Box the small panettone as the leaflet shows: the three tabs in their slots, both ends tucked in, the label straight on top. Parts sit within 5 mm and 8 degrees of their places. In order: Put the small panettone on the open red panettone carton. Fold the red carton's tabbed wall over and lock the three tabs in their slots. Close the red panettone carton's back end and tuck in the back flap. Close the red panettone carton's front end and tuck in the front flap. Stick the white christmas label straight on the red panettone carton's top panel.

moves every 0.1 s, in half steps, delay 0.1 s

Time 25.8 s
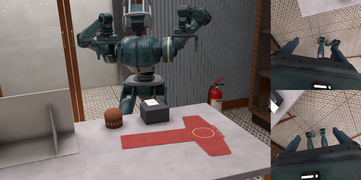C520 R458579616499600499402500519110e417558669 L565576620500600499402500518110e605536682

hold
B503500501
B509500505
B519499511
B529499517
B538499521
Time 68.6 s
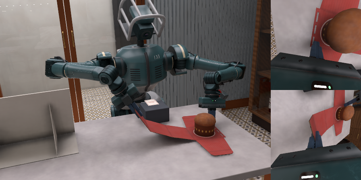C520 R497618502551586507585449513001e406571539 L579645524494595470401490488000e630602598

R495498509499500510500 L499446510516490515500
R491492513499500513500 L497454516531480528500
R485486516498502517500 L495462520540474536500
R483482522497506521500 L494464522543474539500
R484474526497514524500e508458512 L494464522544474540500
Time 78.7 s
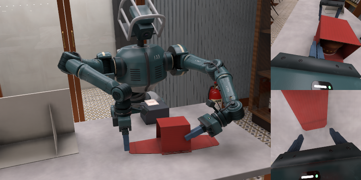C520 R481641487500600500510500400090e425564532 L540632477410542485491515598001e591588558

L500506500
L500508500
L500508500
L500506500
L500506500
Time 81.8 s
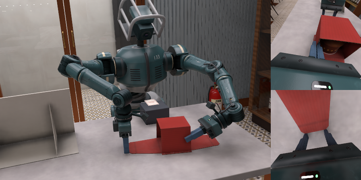C520 R481647487499600500509500400054e425567531 L540633477410542486491515599001e591590557

R499494499
R494502500
R496506499
R500508500
R506504500
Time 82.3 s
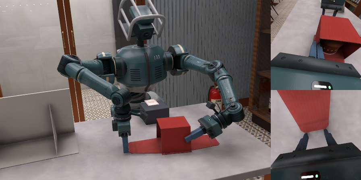C520 R480646487500600500509500400054e424567531 L540633477410542486491515599001e591590557

R507500501
R506496500
R506490500
R506486500
R508484500
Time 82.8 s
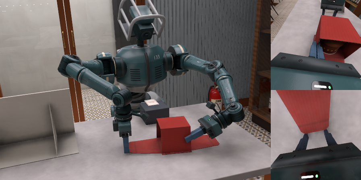C520 R481646487500600500509500400054e425567531 L540633477410542486491515599001e591590557

R510484501
R513484501
R513486501
R513486501
R513490501
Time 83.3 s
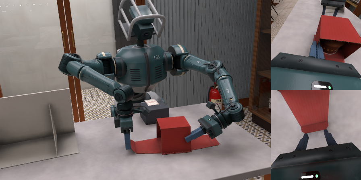C520 R483642488500600500509500400054e426565531 L540633477410542486491515599001e591590557

R513496501
R513510501
R510524501
R507530501
R506528500
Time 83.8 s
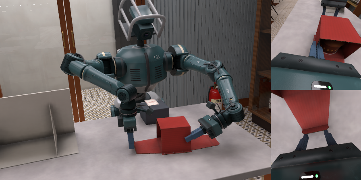C520 R486643488500600500509500400054e428566530 L540633477410542486491515599001e591590557

R508518500
R508510500
R506502500
hold
hold
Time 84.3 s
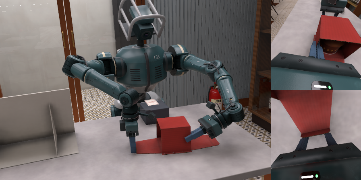C520 R487647488500600500509500400054e430568529 L540633477410542486491515599001e591590557

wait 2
R503498500
R503494500
R504488501
R504482501
R507476501
R508470500
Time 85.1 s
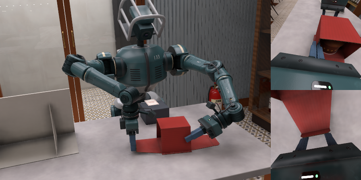C520 R487644488500600500509500400054e430567529 L540633477410542486491515599001e591590558

R513464501
R516460501
R520460502
R523464502
R526466502
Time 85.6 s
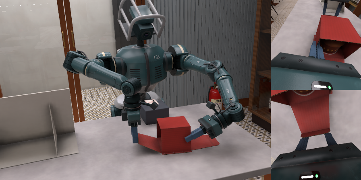C520 R490635488500600500509500400054e431563530 L540633477410542486491515599001e591590557

R528468501504498501500
R531470501524496506500
R533474500544492511500
R531480501554490511500
R527488503551492509500
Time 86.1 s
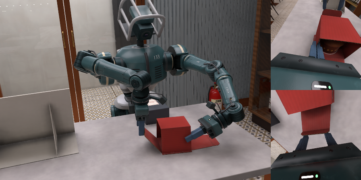C520 R497626488493598520511520403054e443563528 L540633478411542485491515598001e591590558

R523490505536502514500
R522490506518516519500
R523492507501530525500
R524496506491536527500
R521500503480534522500
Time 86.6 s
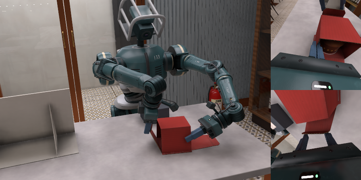C520 R502624490484590540496540409054e466572527 L540633477411542485491515598001e591590558

R517504505468530514500
R514504505472514504500
R516500503489496498500
R515498498500484494500
R511498497505480494500
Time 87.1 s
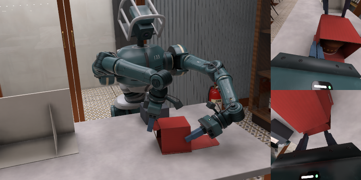C520 R507624491481595526478522405054e464566528 L540633478410542486491515599001e591590558

R506498497512478487500
R506496497521478476500
R507496498520478469500
R513498498507478469500
R516500501500484473500
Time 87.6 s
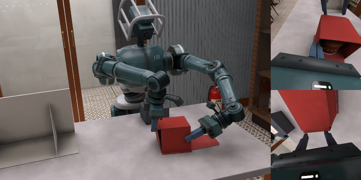C520 R509623490491593535501535406054e465570527 L540633478410542486491515599001e591590558

R516500501499494480500
R513500501501500487500
hold
hold
hold
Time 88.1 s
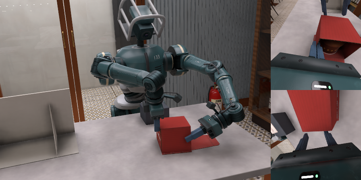C520 R511623490502594534510534406054e460570526 L540633478410542486491515599001e591590558

hold
R497510500489500501500 L499502499500500500514
R493524499476500500500 L501502501500500500509
R491542498457502499500e435460509 L513494501
R496554499448502498500 L526486502499500499540
R500562503459502498500 L544482508501500493540
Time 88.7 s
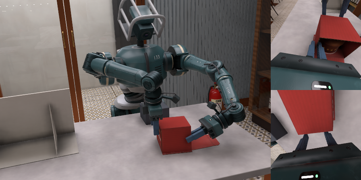C520 R511628490502598518509518402054e452566527 L541633478410542486491514599010e592590558

R503566503 L560482514503498484540e541474518
R506548500 L569492522508498461540e541448523
R507522501 L572508533514496434540e534422528
L576514539516496417540e520418526
L580512540517496413540e505432518
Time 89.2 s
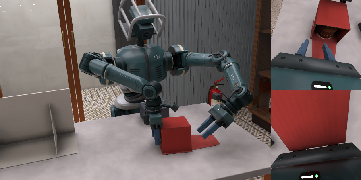C520 R512640490503600500509500400054e448565527 L558632484431571488493510599053e600579563

L581514538517496413533e491446510
L580512537516496414500e482458502
L565518532512496430500e486480498
L546524523509498451500e490498493
L526530513507500474500e493510493
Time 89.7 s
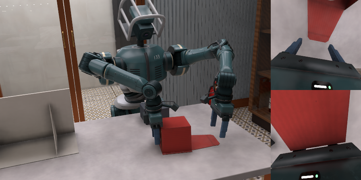C520 R512640490503600500509500400054e448565527 L577635493492600498491501600090e599566566

L509526505504500490500
L501518501
hold
hold
hold
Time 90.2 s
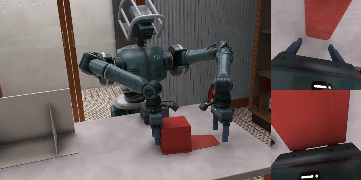C520 R512640490503600500509500400054e448565527 L579640494500600501491499600090e598568564

hold
L501508501500500500464
L503516503
L506524505
L507526504497500500500
L506522503e516520503
L504514501e513520501
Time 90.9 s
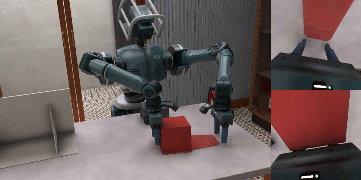C520 R512640490503600500509500400054e448565527 L580644495500600500491500600060e599570565

Le507512501
hold
hold
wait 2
L494504500
L489502501
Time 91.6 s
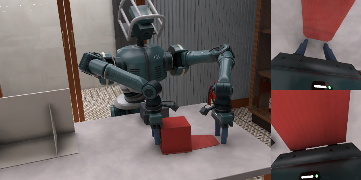C520 R511640490503600500509500400054e448565527 L580646495500600499491501600054e601572565

L484502499
L482502499
hold
L494500500
L497498500501502501500
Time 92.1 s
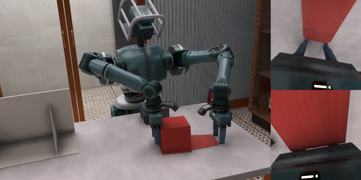C520 R511640490503600500509500400054e448565527 L578646495500600499491501600054e600572565

L497496500
L497492500
L497490500
L501494501
L506500500
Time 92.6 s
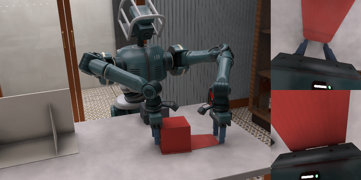C520 R511640490503600500509500400054e448565527 L578644495500600500491500600054e600571565

L506506500
L500508500
L494504500
L493500499
L494494500
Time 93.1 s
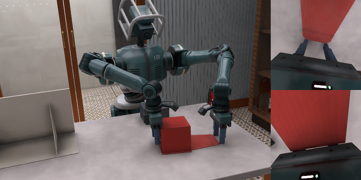C520 R512640490503600500509500400054e448565527 L578645495500600500491500600054e600572565

L494490500
L493486499
L493486499
L490486499
L487486499
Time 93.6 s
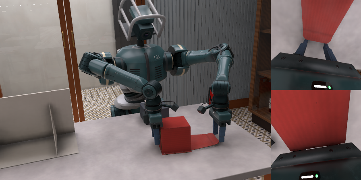C520 R511640490503600500509500400054e448565527 L578643495500600500491500600054e600571565

L486484498
L487486499
L487490499
L487496499
L487510499
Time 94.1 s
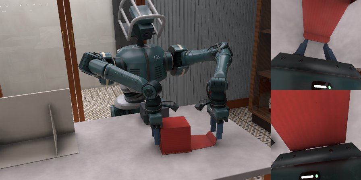C520 R511640490503600500509500400054e448565527 L575640495500600500491500600054e599569564

L490522499
L492530500
L494526500
L492518500
L492510500
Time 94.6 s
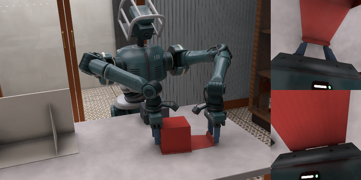C520 R512640490503600500509500400054e448565527 L572644495500600500491500600054e597571563

hold
L497502500
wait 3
L497496500
L496492499
L496488499
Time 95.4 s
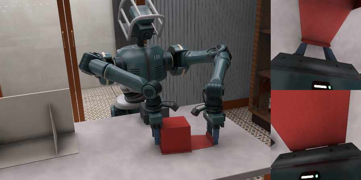C520 R511640490503600500509500400054e448565527 L572645495500600500491500600054e597572563

L496484499
L494476500
L493468499
L487464499
L484462499
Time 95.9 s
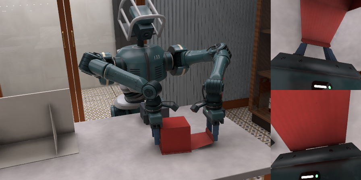C520 R511640490503600500509500400054e448565527 L571641495500600500491500600054e597570563

L480462498
L479462497
L476464497
L473466497496500499500
L470470497471496493500
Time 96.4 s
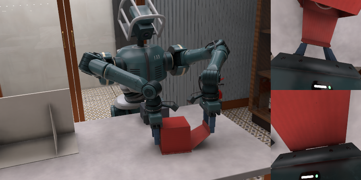C520 R511640490503600500509500400054e448565527 L567631494500600500491500600054e594565563

L467470497447492487500
L472476501444492487500e516430545
L477482501453496490500e502442534
L482488499472508486500e487462518
L480488498489522479500
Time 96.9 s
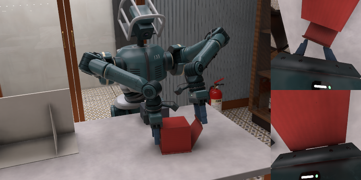C520 R511640490503600500509500400054e448565527 L559624494511593464489537592054e596551571

L478492494502534474500
L478496494513538474500
L481502494526534480500
L483506495533526490500
L483504498524508497500
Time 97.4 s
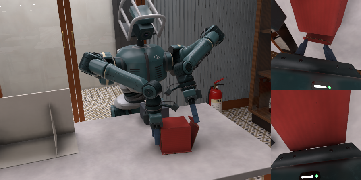C520 R512640490503600500509500400054e448565527 L555622493519590462519535592054e588550568

L484500499509492502500
L486498501497482506500
L492498500493478507500
L494496503485478516500
L494496503477478525500
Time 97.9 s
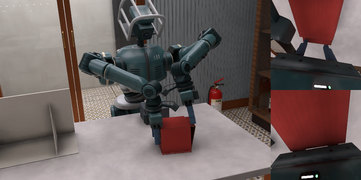C520 R512640490503600500509500400054e448565527 L551622492519594473516524596054e584552565

L493496502483476531500
L486498501496480531500
L482500499501488525500
L484502499501496517500
L490500499499500510500
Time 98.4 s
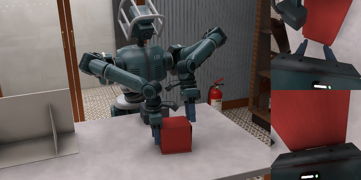C520 R511640490503600500509500400054e448565527 L548621493502594465492535593054e592552569

L496500499
hold
hold
hold
R493486499500500500536 L508494500500500500536
R484468499 L517484496
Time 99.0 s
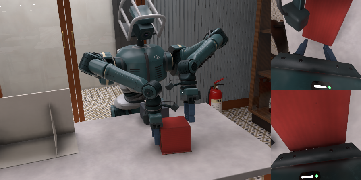C520 R511640490503600500509500400054e448565527 L547621493498594465491535593054e594553569

R483436498 L519466493
R487412499 L515452489
R493402499 L509456490
R494410500 L507470493
R497434500 L504488496
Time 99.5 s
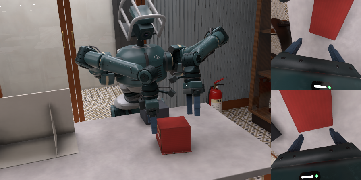C520 R508623490503600500509500400090e444558530 L551613491498594465491535593090e595551571

R499458499
R500482500
hold
R500500500
hold
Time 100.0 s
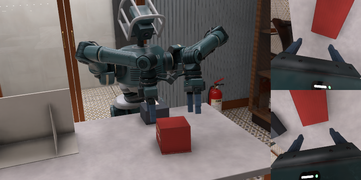C520 R508613490503600500509500400090e444554532 L551611490498594465491535593090e595551571

hold
B495500500
B483500500
B467500500
L499496504500500500500 B454500500
B450500500
B456500500
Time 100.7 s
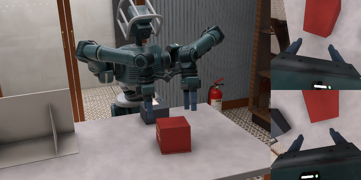C520 R506613498503600501509500400090e441554543 L549612499498594465491535593090e592551582

B469500500
B486500500
hold
hold
hold
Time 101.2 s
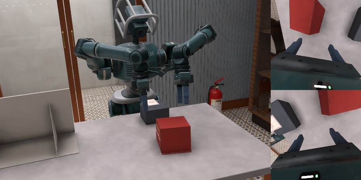C520 R501613515503600500509500400090e438554557 L545611516498594465491535593090e588551596

hold
hold
hold
R505496483490496496460 L494502513504516493466
R512494463480492492460 L484502529506532484500
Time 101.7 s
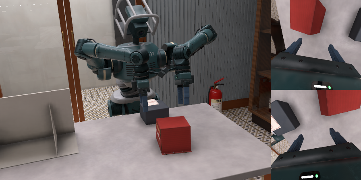C520 R502613514503600500509499400090e438554556 L545611515498594465492534594090e589551595

R520488442468488487460 L474504547512552475500
R525486428460484485460 L469506558514566470500
R526484424457484485460 L468506565515574465500
R525486431461486486460 L468504565515576465500
R519488450470488489460 L468504562515576465500
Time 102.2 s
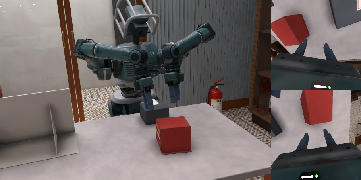C520 R508610498517594470519467408046e437554557 L537613529507597475549518585056e586549595

R510492468480492492460 L468506562517574464500
R503496484490496496467 L468506562517574464500
L469504561515574465500e466482499
L469504561517574467500e463482499
L466504561518574465500e460484499
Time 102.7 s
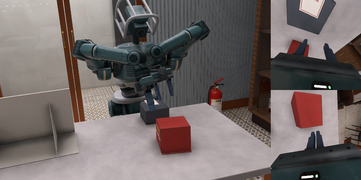C520 R510608492523589460522455413001e436555556 L529614545524595479592485535056e579545595

L466504558517574464500
L467502557515574465500
L469504558515574465500
L466504558515574465500
L465502557518574465500
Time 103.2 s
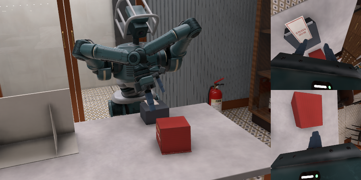C520 R510608492523589460522455413000e436555556 L520615561538588472583454468056e568542594

L466502555517574467500
L466504553515570468500
L470504548513562471500
L478502534509546478500
L486502522506528487500e479492505
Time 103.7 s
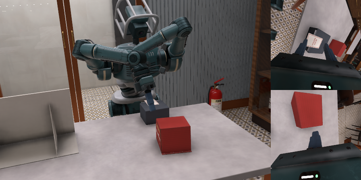C520 R510608492523589460522455413000e436555556 L510616574541581458532444424056e557540594

L493500510504512493500
L497500503
hold
hold
hold
hold
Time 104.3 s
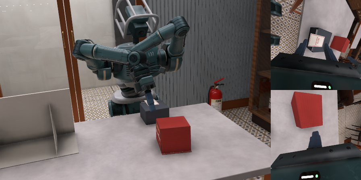C520 R510608492523589460522455413000e436555556 L509616576541580456523444420056e553539595

L509526484501504501500
L515552468503506503500
L515560462
L508548467
L503522479
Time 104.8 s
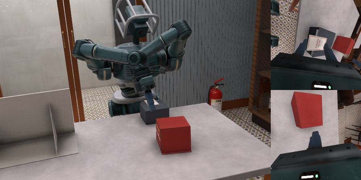C520 R510608492523589460522455413000e436555556 L512626570539581456521446419056e555543591

L504494487
L501476493
L500472497500500500460
L499484504500500500460
L499498510500500500460
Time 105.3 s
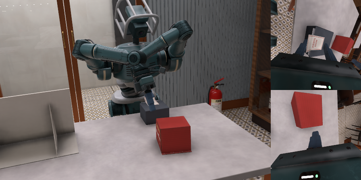C520 R510608492523589460522455413000e436555556 L512623567539581456521446419050e557543591

L498508514500500500460
L496510513500500500463
L496508510
L497504506
hold
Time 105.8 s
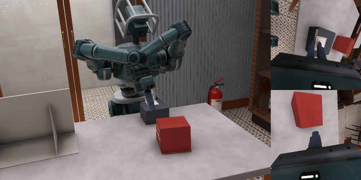C520 R510608492523589460522455413000e436555556 L512625570539581456521446419005e555543591

hold
hold
hold
hold
L501496499
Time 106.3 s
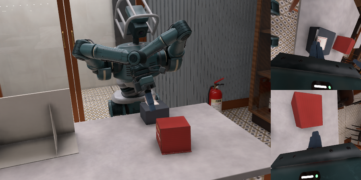C520 R510608492523589460522455413000e436555556 L512625570539581456521446419000e555543591

L501492499
L500488497
L500484494
L502478489
L503472484
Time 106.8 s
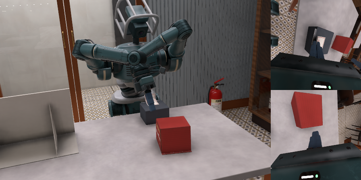C520 R510608492523589460522455413000e436555556 L512622570539581456521446419000e556543592

L506464476
L507456469
L510442466
L510430468
L506432476
